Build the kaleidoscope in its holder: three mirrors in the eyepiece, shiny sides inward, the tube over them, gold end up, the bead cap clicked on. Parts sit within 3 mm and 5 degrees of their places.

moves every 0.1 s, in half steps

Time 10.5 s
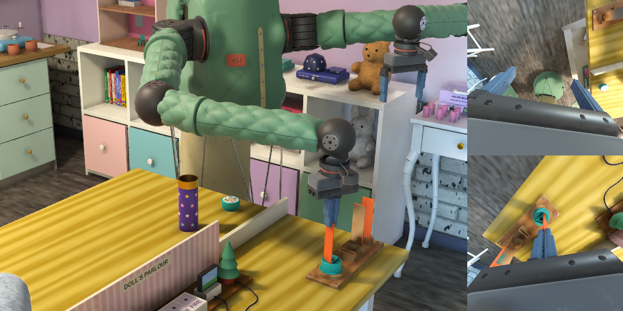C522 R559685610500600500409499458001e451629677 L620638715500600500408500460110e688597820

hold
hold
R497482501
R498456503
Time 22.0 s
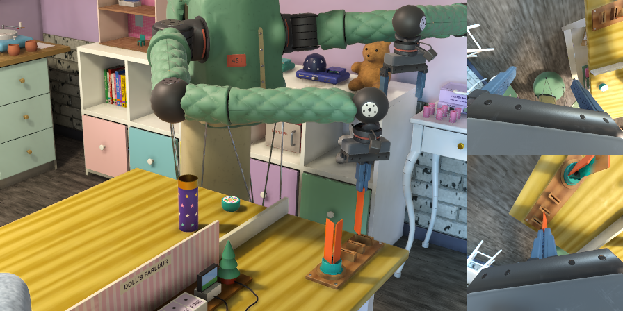C522 R581676640497600497402497481001e461627677 L620638714500600500408500460110e687597820

R468498465494598501500
R467496467494594501500
R466498468496594502500
R468496468496594502500
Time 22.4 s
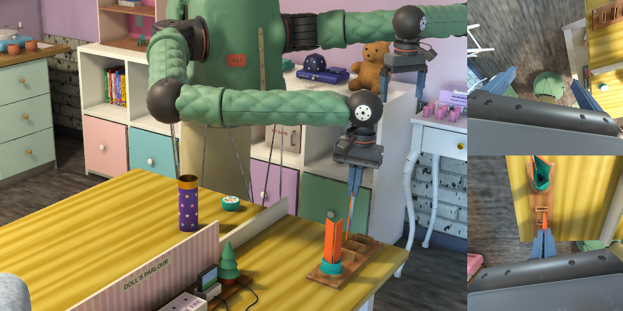C522 R575676633494600497412496547001e459628677 L620638715500600500408500460110e688597820

R467498467494598501500
R468498468494596501500
R468498468496594500500
R469498466496592500500
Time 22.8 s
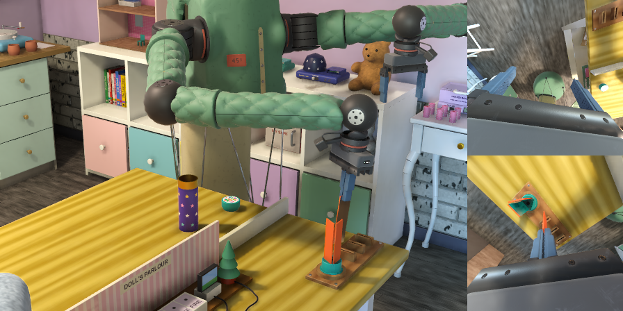C522 R569676626492600499461498592001e457628677 L620638714500600500408500460110e688597820

R468500458494590501500
R472500451496578502500
R480502449497550501500
R489504455498522499500
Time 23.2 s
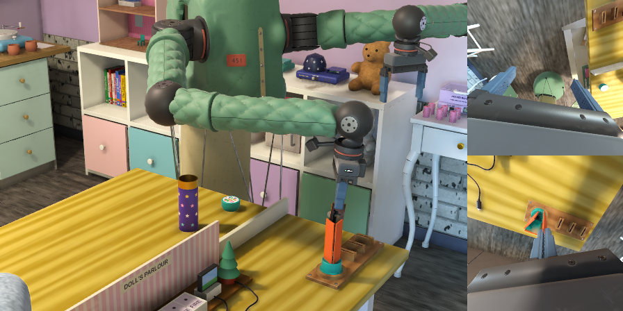C522 R564677616491600501506500600001e458629677 L620638714500600500408500460110e688597820

R494502472
hold
R499496502499500502500
R498496503
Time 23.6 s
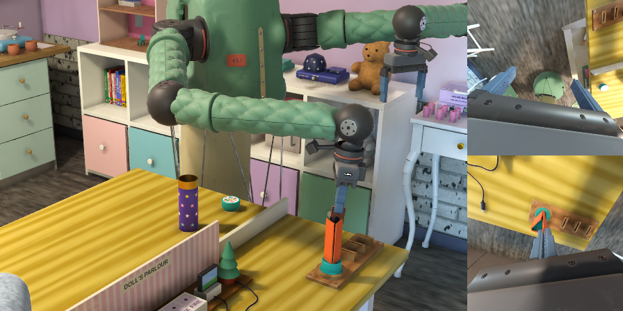C522 R564677614490600501508500600001e459629677 L620638715500600500408500460110e688597820

R498496503500500500500
hold
R499504502
R501508503
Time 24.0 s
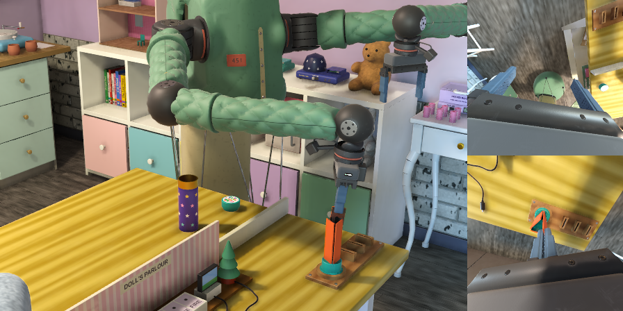C522 R564678614490600501508500600001e459629677 L620638714500600500408500460110e688597820

R503506502
R506500502
R503502502
R499508502
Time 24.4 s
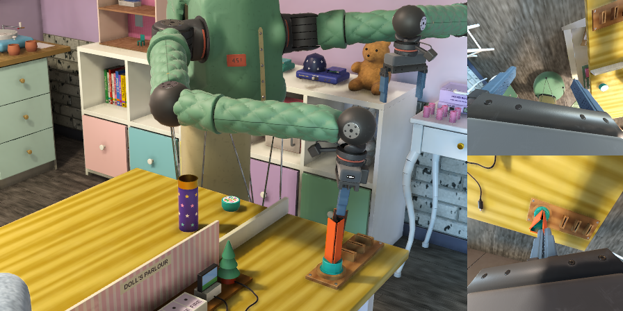C522 R565679614490599501508500600001e460630677 L620638714500600500408500460110e688597820

R497508501
hold
hold
R487500501499500490500
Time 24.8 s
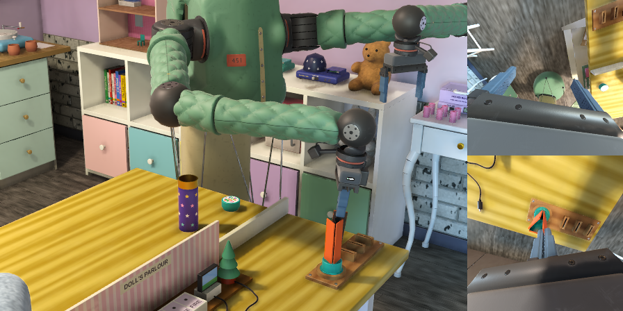C522 R565680614490599501508500600001e461630677 L620638714500600500408500460110e688597820

R477502502499500483500
R476506501499500483500
R486512503500500488500
R493518503
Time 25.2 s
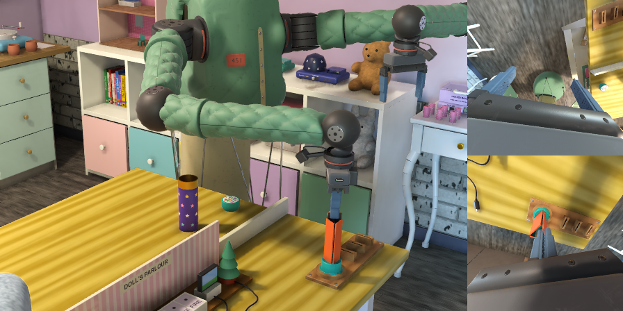C522 R562682614500600500507500600001e452633677 L619638715500600500408500460110e688597820

R499520502
R499518502
R499514502
R496508502
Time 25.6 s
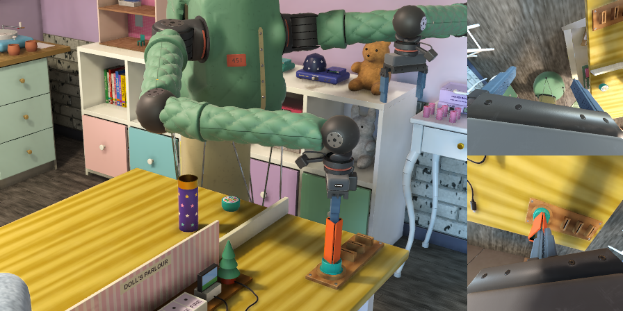C522 R562685614500600500508500600001e452635677 L620638714500600500408500460110e688597820

hold
hold
hold
R497504501500500500510
R497504501500500500508
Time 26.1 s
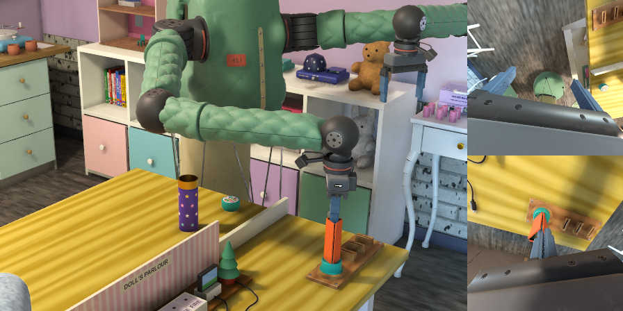C522 R562685614500600500507500600009e452635677 L620638715500600500408500460110e688597820

hold
hold
R498490503
R498470503
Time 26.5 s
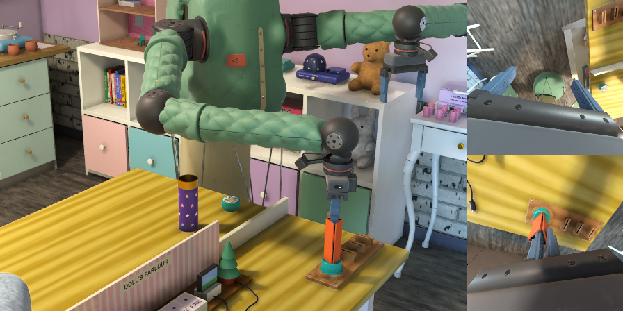C522 R562685614500600500507500600008e451635677 L620638714500600500408500460110e688597820

R491452506500500500540
R464450522500500500540
R434464541500500500540
R411480554500500500540
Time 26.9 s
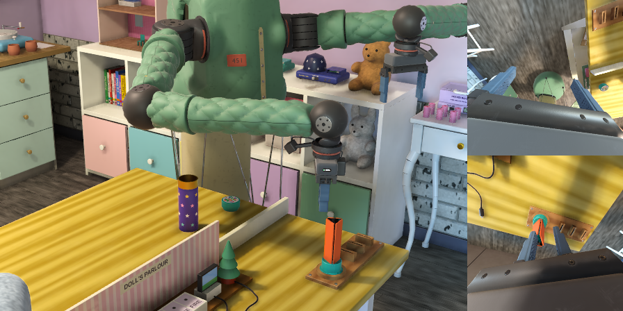C522 R554677619500600500508500600043e443632677 L620638714500600500408500460110e688597820

R402492561501500498536
R400498564
R400500564
R402502563
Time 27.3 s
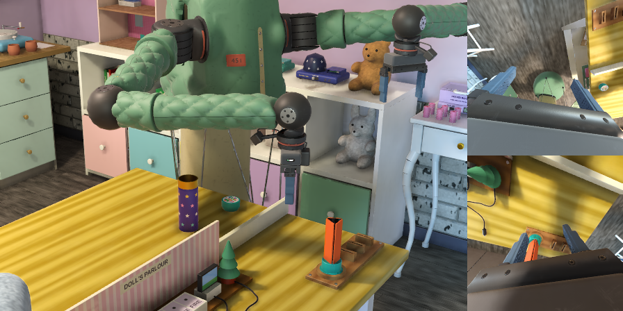C522 R534677632501600499507501600068e420633680 L619638715500600500408500460110e688597820

R401502562
R402500563
R400500564
R399500566
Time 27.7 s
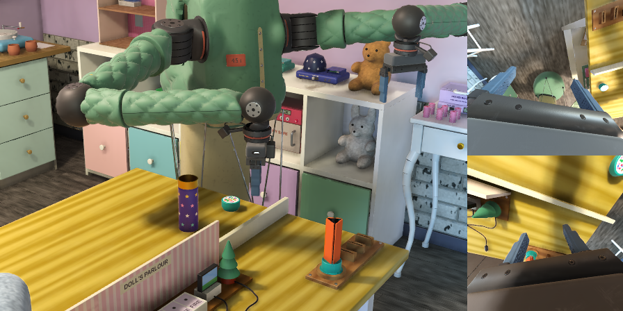C522 R514677645501600500507500600068e398634687 L619638714500600500408500460110e688597820

R400500564
R402500563
R403500562
R402500563
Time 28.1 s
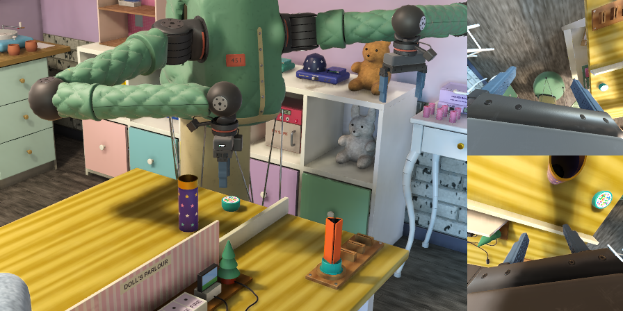C522 R494677657501600500507500600068e377634698 L619638714500600500408500460110e688598820

R404498564e417488556
R404500564e416482560
R414500556
R430500546
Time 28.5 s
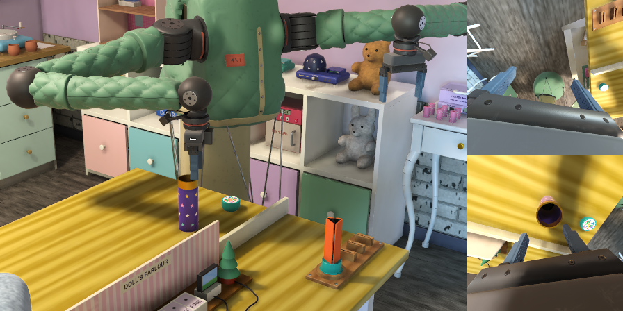C522 R476678669501600500507500600068e359630711 L619638714500600500408500460110e688598820

R453498532
R478496516
hold
hold
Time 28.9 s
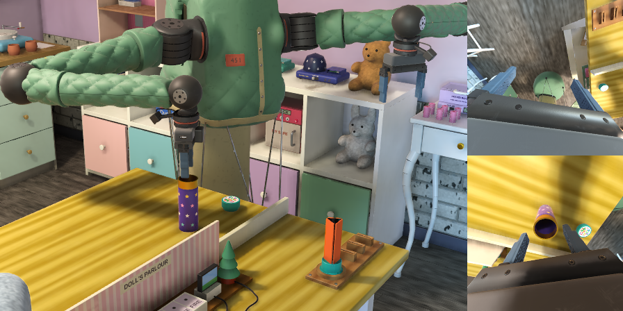C522 R471678672501600500507500600068e353629717 L619638714500600500408500460110e688598820

R501498503
hold
hold
R502496504
